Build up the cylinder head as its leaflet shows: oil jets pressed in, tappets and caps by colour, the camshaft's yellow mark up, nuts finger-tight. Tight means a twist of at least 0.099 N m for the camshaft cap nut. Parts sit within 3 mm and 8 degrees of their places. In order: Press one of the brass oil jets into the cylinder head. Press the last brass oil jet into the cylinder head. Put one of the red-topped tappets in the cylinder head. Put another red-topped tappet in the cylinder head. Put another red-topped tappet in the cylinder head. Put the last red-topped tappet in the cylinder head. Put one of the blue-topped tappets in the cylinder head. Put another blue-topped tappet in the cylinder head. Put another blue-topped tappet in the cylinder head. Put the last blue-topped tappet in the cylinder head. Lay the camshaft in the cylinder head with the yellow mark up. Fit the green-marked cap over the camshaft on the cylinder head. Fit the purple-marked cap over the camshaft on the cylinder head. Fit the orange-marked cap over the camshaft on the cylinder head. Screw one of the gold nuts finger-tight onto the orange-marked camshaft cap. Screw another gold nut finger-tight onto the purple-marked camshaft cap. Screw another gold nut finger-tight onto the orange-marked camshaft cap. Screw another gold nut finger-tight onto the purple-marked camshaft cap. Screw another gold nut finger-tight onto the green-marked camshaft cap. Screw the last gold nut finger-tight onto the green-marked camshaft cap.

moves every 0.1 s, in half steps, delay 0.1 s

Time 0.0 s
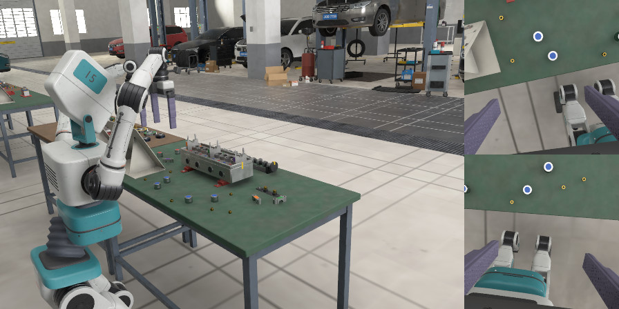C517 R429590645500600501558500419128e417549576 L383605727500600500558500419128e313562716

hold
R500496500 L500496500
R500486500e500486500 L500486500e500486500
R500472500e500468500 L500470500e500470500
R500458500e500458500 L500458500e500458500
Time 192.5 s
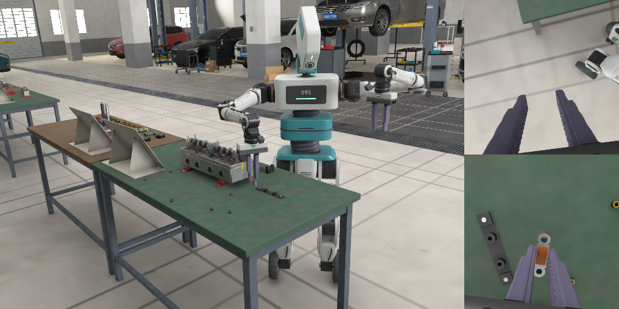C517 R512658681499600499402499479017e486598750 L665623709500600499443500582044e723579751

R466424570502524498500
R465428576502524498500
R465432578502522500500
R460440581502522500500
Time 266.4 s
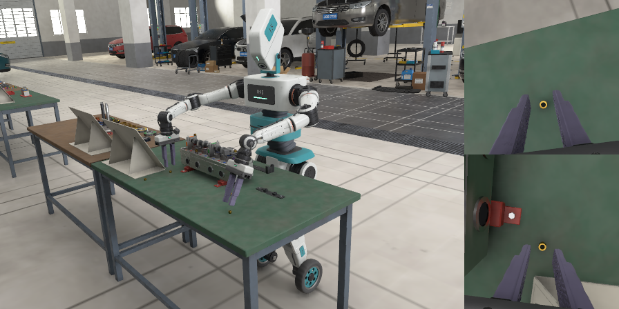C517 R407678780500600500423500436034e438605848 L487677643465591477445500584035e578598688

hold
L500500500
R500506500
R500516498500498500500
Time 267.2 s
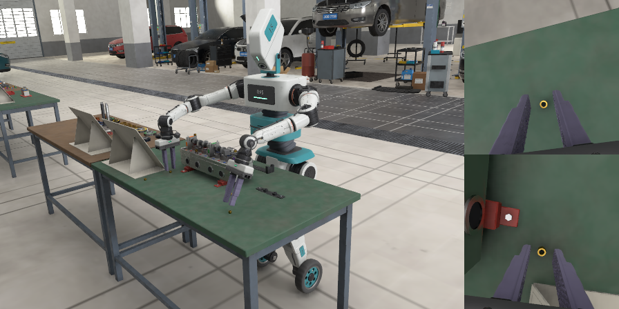C517 R407685779500600500425500434033e439608846 L487676643465591477445500584035e578597688

R500516500
hold
hold
hold
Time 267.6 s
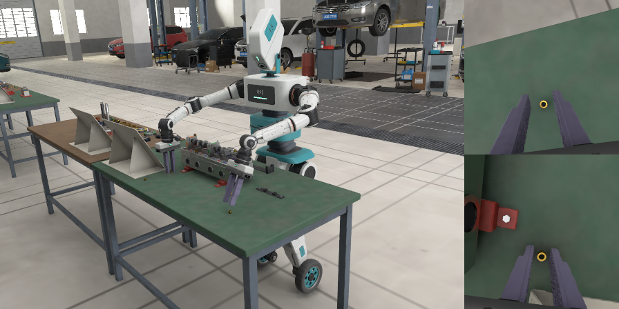C517 R407687779500600500425500434024e439609846 L487676643465591477445500584035e578597688

R500500500500500500476
hold
hold
hold
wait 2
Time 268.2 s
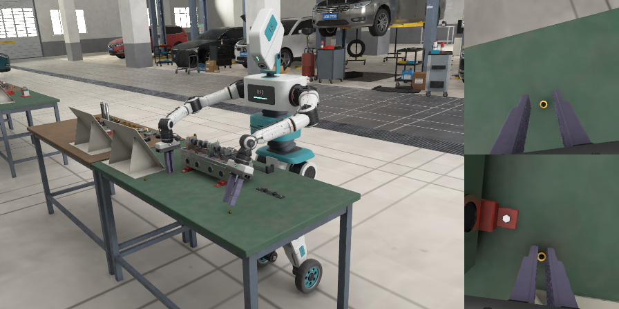C517 R407687779500600500425500434012e439609846 L487676643465591477445500584035e578597688

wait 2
R500480500
R500458500500494500500
R503432505500464500500
R509414507500432500500
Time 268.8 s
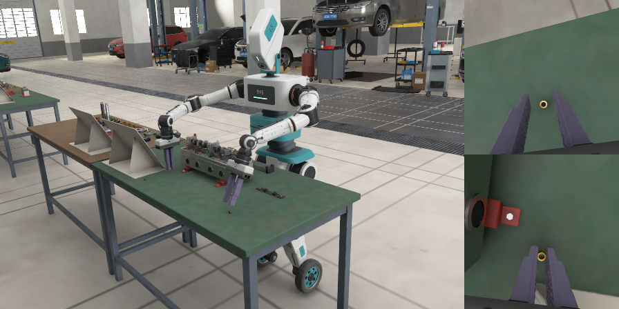C517 R407679779500600500434500425012e438605848 L487676643465591477445500584035e578597688

R514406514500418500500
R521410521500416498500e491456531
R525412526500414498500e493456533
R527412526502414498500e497462532
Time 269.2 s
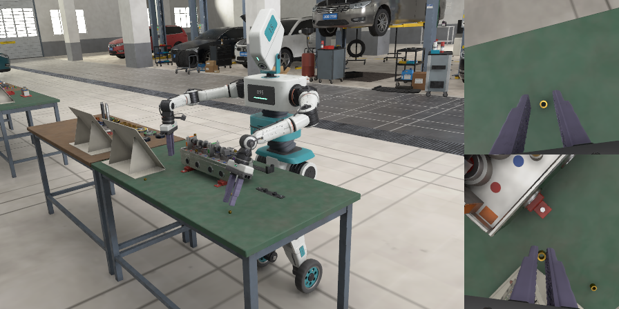C517 R412656784500600499499499400012e436596855 L487676643465591477445500584035e578598688

R532416531502414500500e498464530
R537422538500414498500
R548436547500414498500
R555450554500418498500
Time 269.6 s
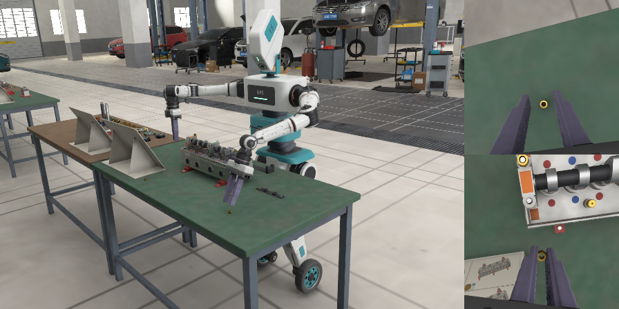C517 R420642792500600499554500416012e436590864 L487676643465591477445500584035e578598688

R559472557502434498500
R557490555502454498500
R539510538502476498500
R518520517500492498500
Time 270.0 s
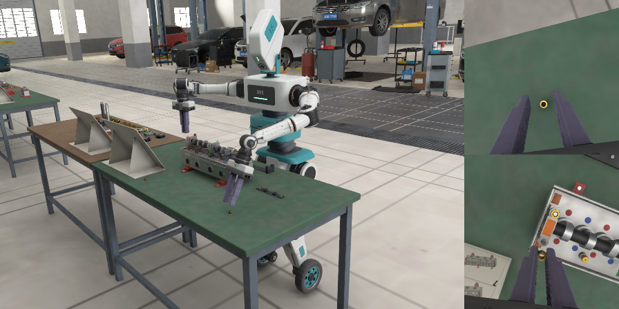C517 R431638802499600500581501441012e438590875 L487676643465591477445500584035e578598688

R506516503
hold
hold
R500502500
R498506500
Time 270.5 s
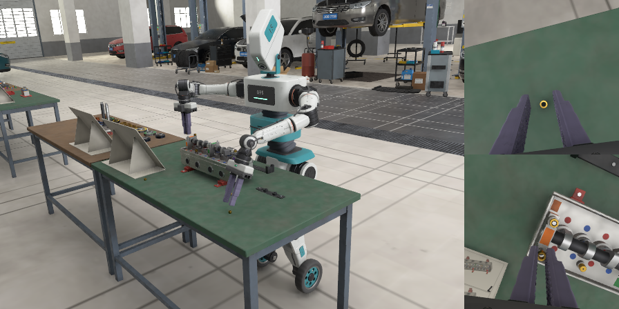C517 R432641803500600500581500441012e439591876 L487676643465591477445500584035e578598688

R498510500
R498510500502502500500
R500510500
R500510500500500500500
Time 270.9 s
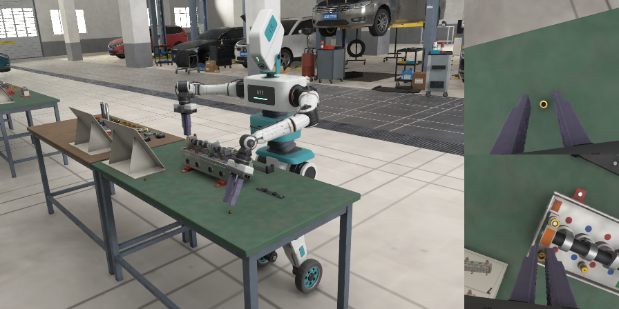C517 R432642803500600501580500441012e439591875 L487676643465591477445500584035e578598688

R500510500
R500510500
R498512498
R498500500
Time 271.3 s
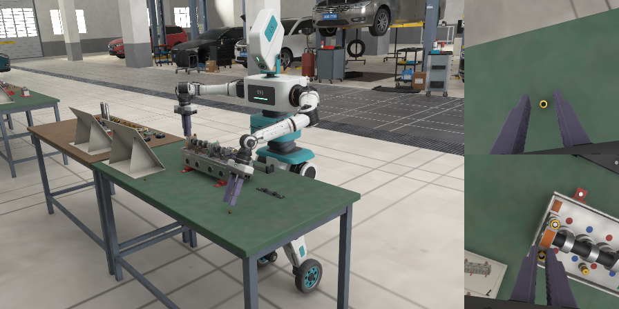C517 R432644803500600500581500441012e439592876 L487676643465591477445500584035e578598688

hold
hold
hold
hold
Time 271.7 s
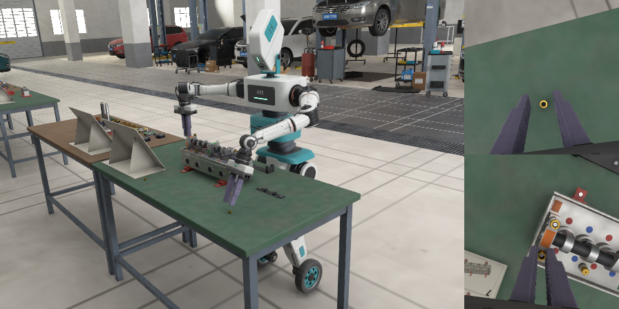C517 R432644803500600500581500441012e439592876 L487676643465591477445500584035e578598688

hold
R498500498 L500510500500496500500
L498522500500492500495
L498534498500488500500
L500538498500488500489
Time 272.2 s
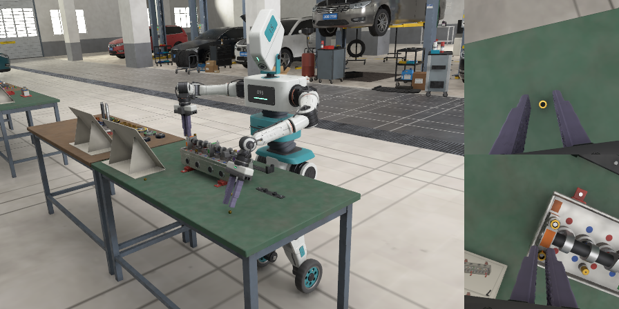C517 R432644803500600501581500441012e439592875 L487680643466591475441500581033e576600688

L500534498
L500524500500498500500
L500512500
L500504500
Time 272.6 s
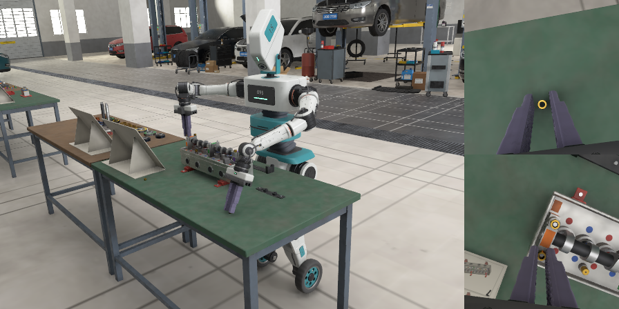C517 R432644803500600501581500441012e439592875 L487686643467591474438500579024e575602689

hold
L500500500500500500476
hold
hold
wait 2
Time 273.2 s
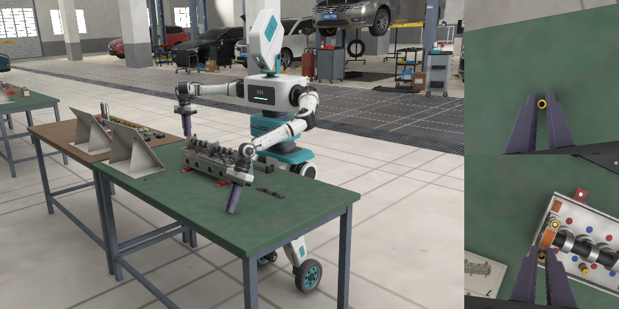C517 R432644803500600501581500441012e439592875 L487686643467591474438500579012e575602689

hold
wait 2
L500480500
L500454502
L502428516
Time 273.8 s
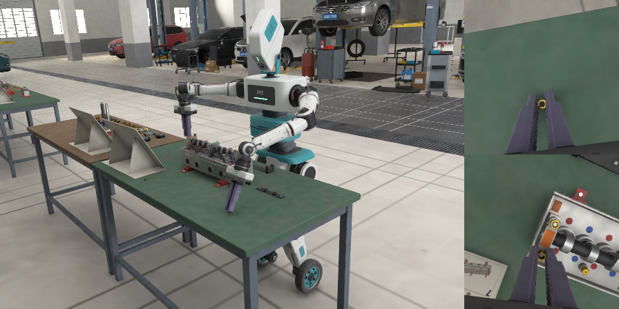C517 R432644803500600501581500441012e439592875 L487681643467591473438500579012e576600688

L505412533e530454490
L509410552502498500500e536446491
L513420566e537454495
L515428577
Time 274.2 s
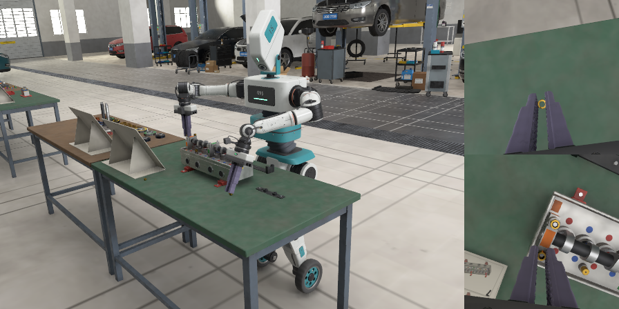C517 R432644803500600501581500441012e439592875 L489662653466590473438500578012e584590686

L516434583
L516440587
L517444591
L519450596
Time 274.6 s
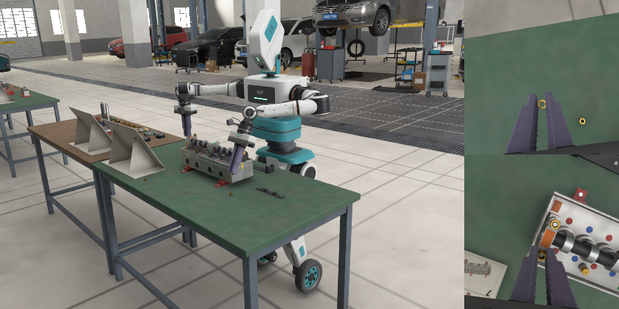C517 R432644803500600501581500441012e439592875 L493648672466590473438500578012e591584686

L518456598502498498500
L518464600
L518470602e492474503
L517476606
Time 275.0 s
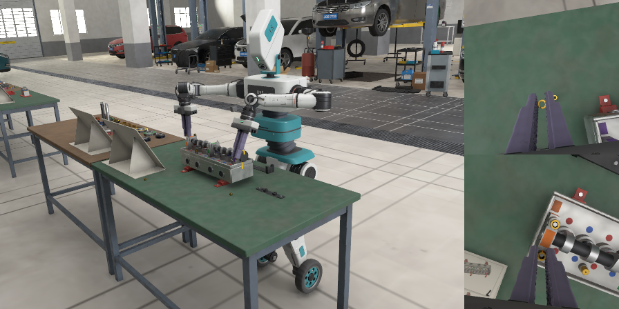C517 R432644803500600501581500441012e439592875 L498640693467590473437500577012e591580687

L519482608
L519490606
L519496606
L520498602502498500500e448476511
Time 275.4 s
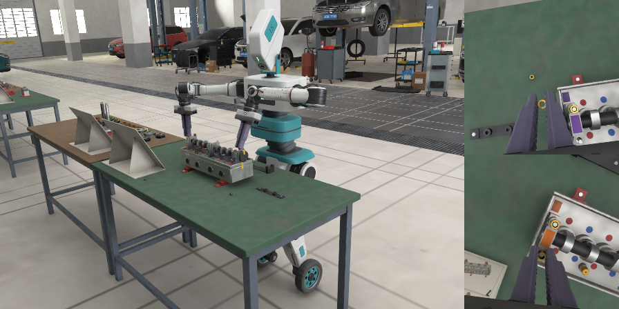C517 R432644803500600501581500441012e439592875 L502637716467590473437500577012e583576688

L517502591
L511512562
L506520531
L503514510
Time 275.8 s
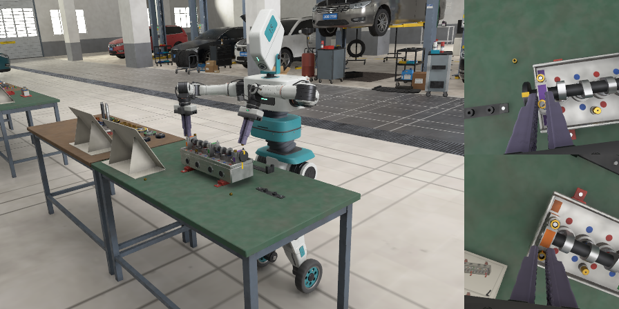C517 R432644803500600501581500441012e439592875 L505639731467590473436499577012e574573690

L500506502
hold
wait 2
L500504498498500498500
L502510498
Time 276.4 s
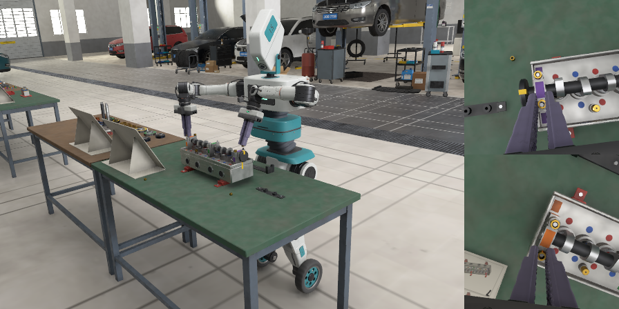C517 R432644803500600501581500441012e439592875 L505640731467591473436500577012e574574690

L500512498498502500500
L500510500
L500510500
L500510500
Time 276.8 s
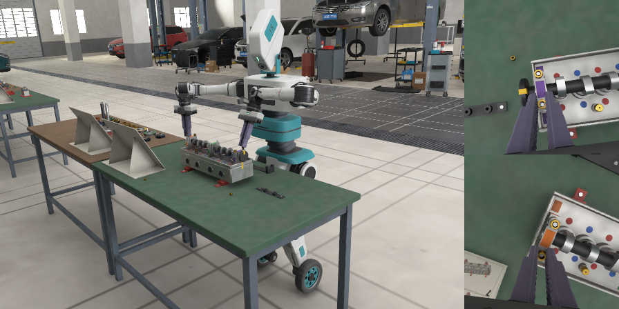C517 R432644803500600501581500441012e439592875 L506642731467590473437500577012e573575690

L500510500
R500500500 L500500500
hold
hold
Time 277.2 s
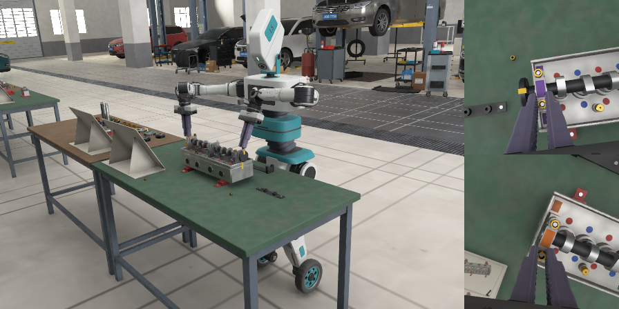C517 R432644803500600501581500441012e439592876 L506642731467590473437500577012e574575690

hold
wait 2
L500500500500500498510
hold
hold
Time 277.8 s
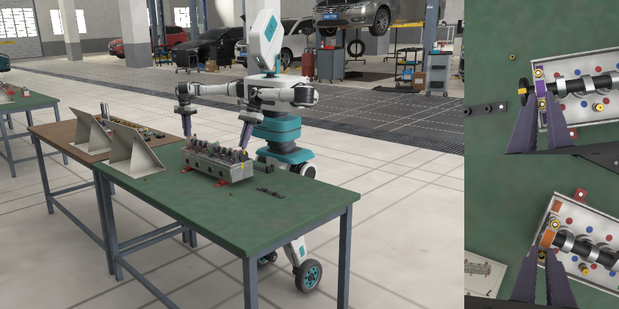C517 R432644803500600500581500441012e439592876 L506642731468591473437501577015e573575690

hold
L500502498505486495500
L500504498518458484500
L502504500529440478500
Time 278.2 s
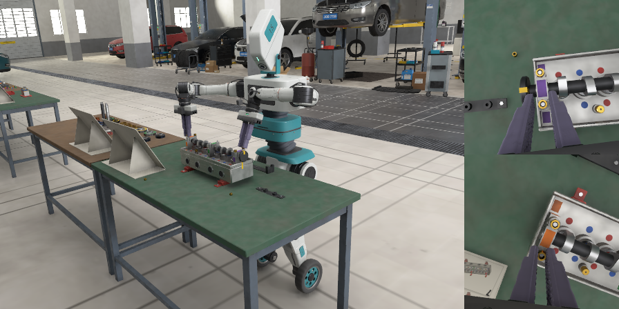C517 R432644803500600500581500441012e439592876 L506643730480595476422500563022e570575691

L504504503533432479500
L506504503535432483500
L505504505534432489500e509512495
L503504505527432494500
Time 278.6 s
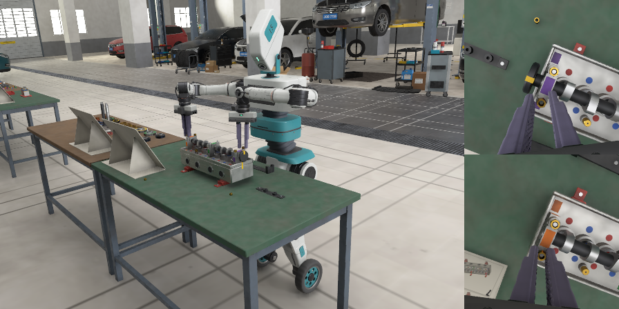C517 R432644803500600500581500441012e439592876 L507643731499600494402500522022e568578691

L500502502514432498500
L500500502504444501478
L500500500500472502500
hold
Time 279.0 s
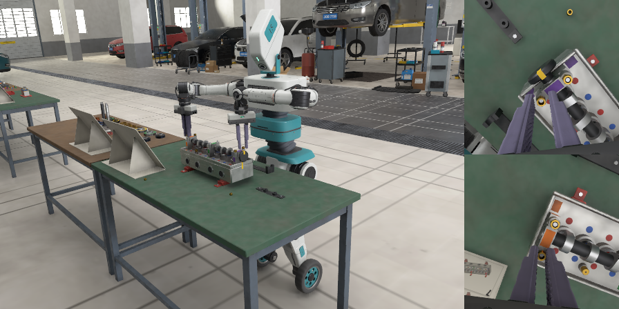C517 R432644803500600500581500441012e439592876 L507644731500600501401501483012e570578690

hold
hold
hold
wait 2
R500500500500548500500 L498500500498548500500
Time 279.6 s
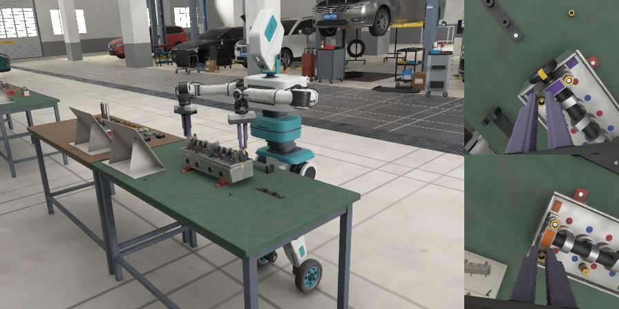C517 R432644803500600500581500441012e439592876 L507644731500600500401500484012e570578690

R500500500500596500500 L498502500498596500500e494504501
R500500500500614500500 L498502500500614500500
R498500500500614500500 L498502500500614500500
R498500500500616500500 L500502500500614500500e498510500
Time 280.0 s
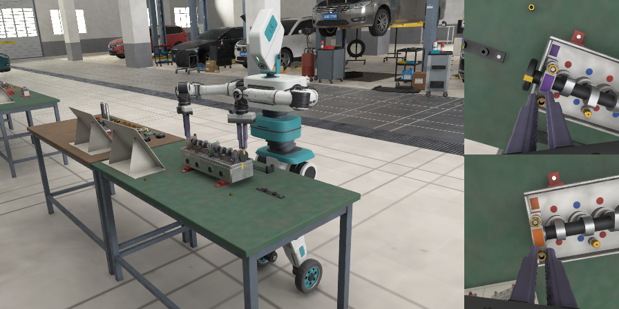C517 R432644803501600500515500401012e439592876 L507644731500600500419501558012e569580690

R498500500500616500500e500492502 L500502498500616500500
R498500500500616500500 L500502498500616500500
R498500500500616500500 L500502498500616500500e502506498
R498500500500614500500 L500502498500614500500
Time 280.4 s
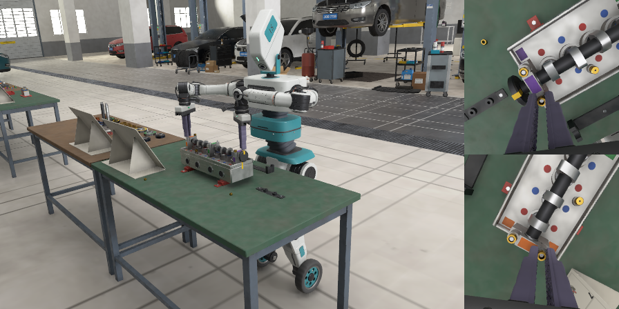C517 R432644803500600499434500425012e439591876 L507644732500600500493500600012e569582690

R498500502500614500500 L500502498500614500500
R498500502500616500500 L500502498500616500500
R498500502500616500500 L500502498498616500500e502504498
R498500502500616500500 L498502498498614500500
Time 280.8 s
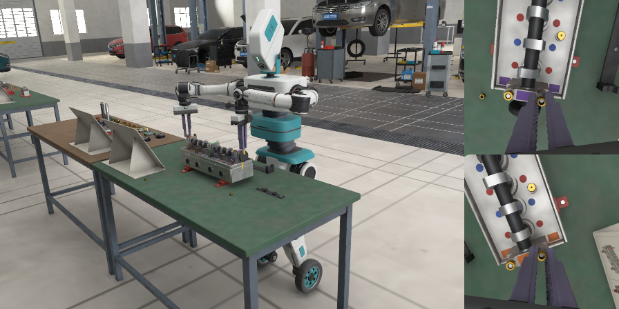C517 R432644803500600499400500503012e439592876 L507644732500600500572500570012e569584690

R500500502500616500500e500494502 L498502498500614500500
R500500502500616498500 L499502496500616500500
R500500502500614498500 L499502496500616502500
R500500502500614500500 L498502498500614502500e500504500
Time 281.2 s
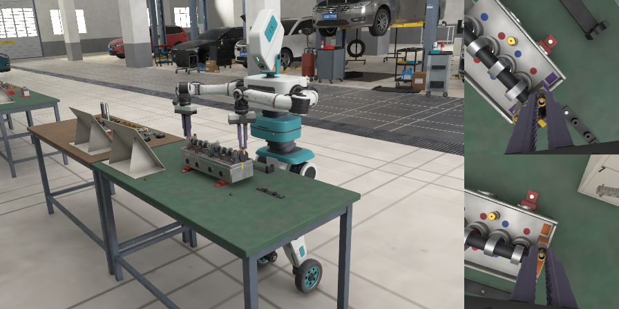C517 R432644803499600499446500584012e439591876 L507644732500600501598500479012e569586690

R500500502500616500500 L498502498500614502500
R500500502500616498500 L498502498500616502500
R500500502500614498500 L498502498500616502500
R500500502500614500500e500494498 L498502498500614502500e502500500
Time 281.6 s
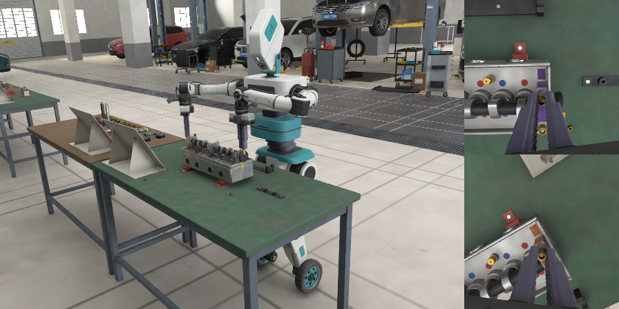C517 R432644803499600500530500595012e439592876 L507644732500600501547501412012e568587690

R500500500500616500500 L496502497500614502500
R500500500500616498500 L496502497500616502500
R500500500500608500500 L496502497500608502500
R500500500500566500500 L496502497500566500500
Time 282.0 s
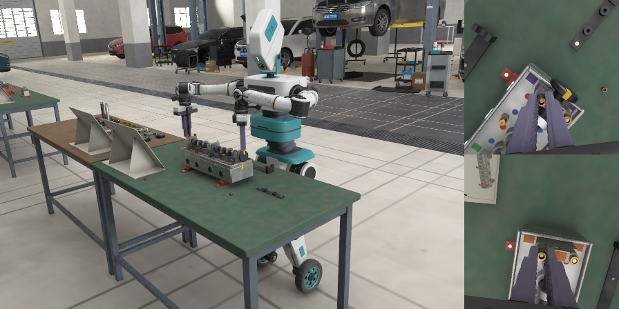C517 R432644803499600500590500544012e439591876 L507644732501600500469501405012e568588690

R500500500500524500500 L498502500500522500500
R500500500500504500500 L498502500500504502500
hold
hold
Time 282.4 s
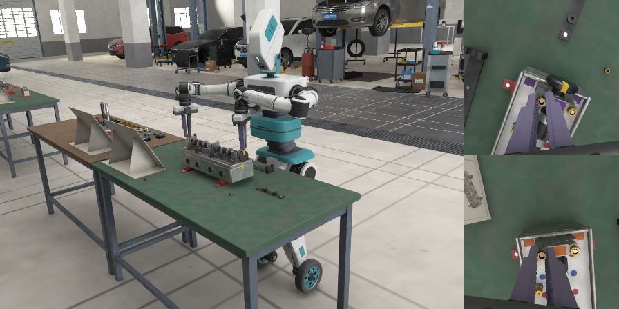C517 R432644803499600500592500540012e439591876 L507644731501600500464500407012e568588690

R500500500500500500510 L496502499500498500510
R500500500500500500509 L496502499500498500509
hold
hold
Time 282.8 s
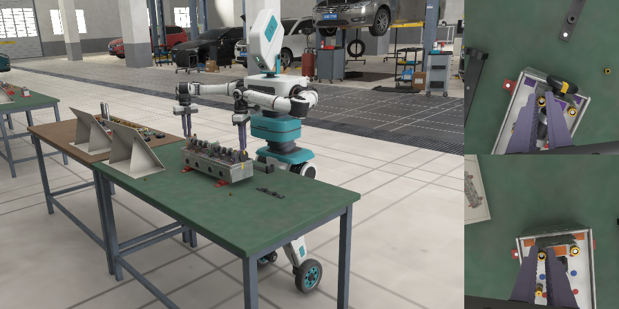C517 R432644803499600501592500540022e439591876 L507644731501600500465500406022e568588690

R500500500500492500500 L500500500500492502500
R500500500500452500500e498492500 L502498500500452502500
R500500500500408500500 L500498500500408500500
R500500500500388500500 L500500500500388500500e504490499
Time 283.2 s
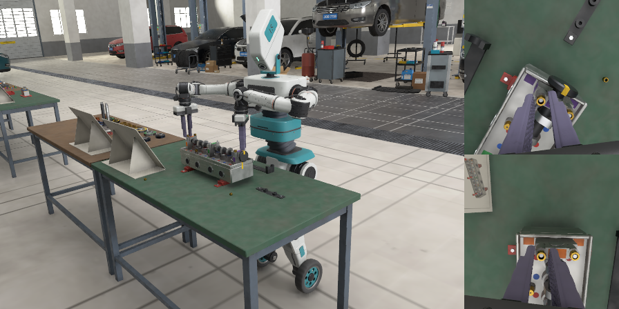C517 R432644803499600500572500570021e439590876 L507644731500600500500500400021e568588690

R500500500500386500500 L500500500500384500500
R500500500500386500500 L500500500500384500500
R500500500500384500500 L500500500500386500500e500494500
R498500500500384500500 L500500500500386500500
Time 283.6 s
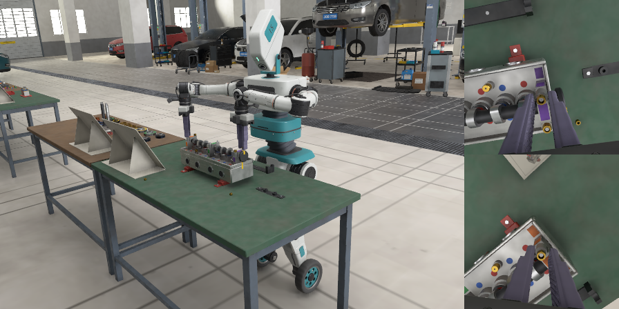C517 R432644803499600500493500600021e439591876 L507644731500600500576500435021e569586690

R500500500500384500500 L500500500500384500500e502488500
R500500500500384500500 L500500500500384500500
R500500500500386500500e500496502 L500498500500384500500
R500500498500386502500 L500500500500386500500
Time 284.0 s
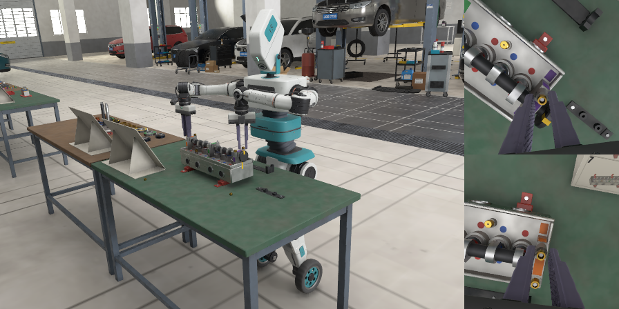C517 R432644803500600499413501550021e439591877 L507644731500600500596500528021e569585690

R500500498500384502500 L500500500500386500500
R500500500500384500500 L500500500500384500500e502488500
R500500502500386500500 L500500500500384500500
R500500500500386500500 L500500500500386500500
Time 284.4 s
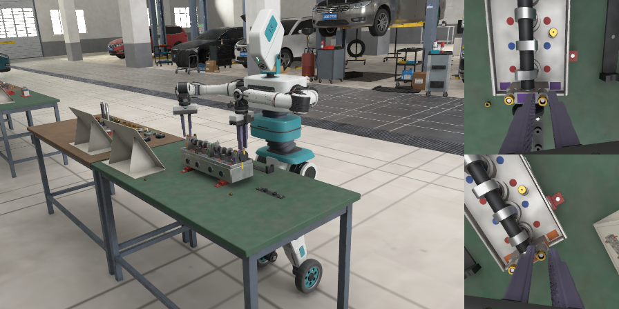C517 R432644803501600499406500466021e439592876 L507644731500600499540501592021e569583690

R500500500500384502500e500498500 L500500500500386500500
R500500500500384502500 L500500500500384500500
R500500500500384500500 L500500500500384500500
R500500500500384500500 L500500500502384500500e504490501
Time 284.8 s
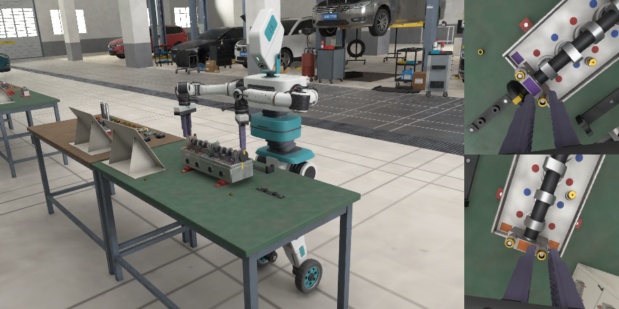C517 R432644803501600500457500410021e439592876 L507644731500600499466501594021e569582690

R500500500500386500500e500498502 L500500500502386500500
R502500502500386500500 L502500500500386500500
R500498500500384500500 L500500500500384500500
R500500500500384500500 L500500500500384500500
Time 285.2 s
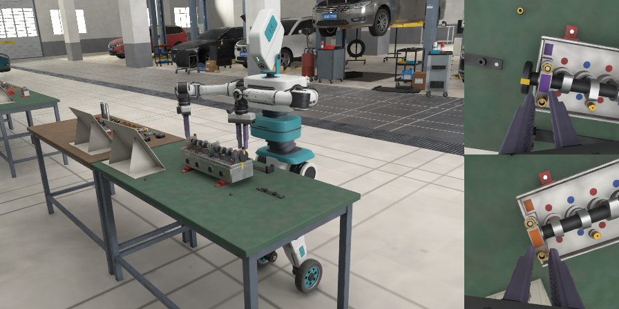C517 R432644803501600501541500409021e439592875 L507644731500600500406500534021e569579690

R500500500500394500479e500496502 L500500500500392500479e504486501
R500500500498434500500 L500500502500434500500
R500500500498476500500 L500498500500478500500
L500500500
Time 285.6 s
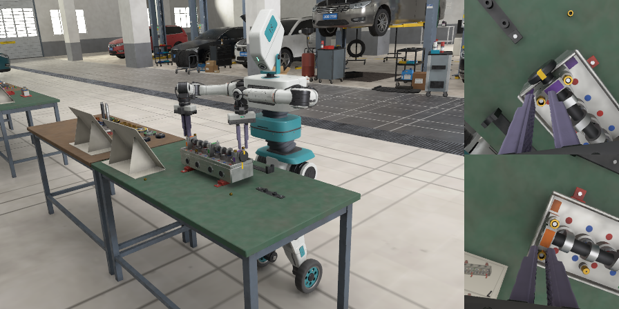C517 R432644803501600500581500441012e439592876 L507644731501600500401501484012e569578690

hold
hold
R500500500500508500500 L498500500500508500500
R500500500500548500500 L498500500500548500500
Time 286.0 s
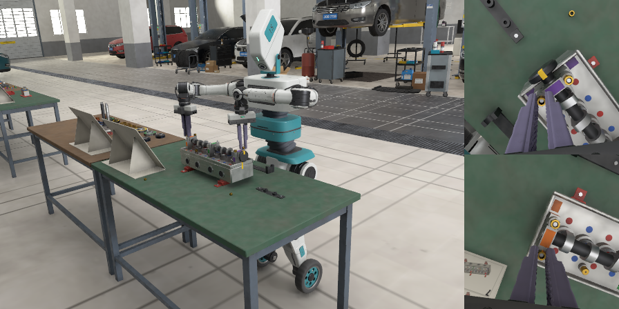C517 R432644803501600500579500439012e439592876 L507644731501600500401501486012e569578690

R500502500500592500500 L498500500500592500500
R500502500500612500500 L498500500500612500500
R500502500502616500500 L498500498500616500500e500510498
R500502500500616500500 L498500498500616500500
